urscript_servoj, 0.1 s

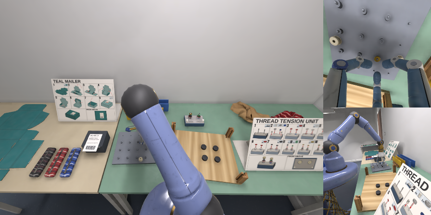R joints -24 44 -21 104 24 37 23, 519 63 52, -1 0 -100, 83 -56 0, 25, tips 0 -20 132, 18 10 132, -18 10 132. Torso joints 580. Base. Camera 18 126 789, 69 -22 -69, -31 -95 0
servoj([-0.4212, 0.7607, -0.3704, 1.8111, 0.4171, 0.6535, 0.3964])
rq_move(210)
set_thumb([0.000, -0.020, 0.132])
set_index([0.018, 0.010, 0.132])
set_middle([-0.018, 0.010, 0.132])
set_torso([0.580])
set_base([0.000, 0.000, 0.0000])

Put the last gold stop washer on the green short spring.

servoj([-0.4102, 0.7900, -0.3556, 1.8061, 0.4281, 0.6285, 0.3885])
rq_move(211)
set_index([0.017, 0.010, 0.132])
set_middle([-0.017, 0.010, 0.132])
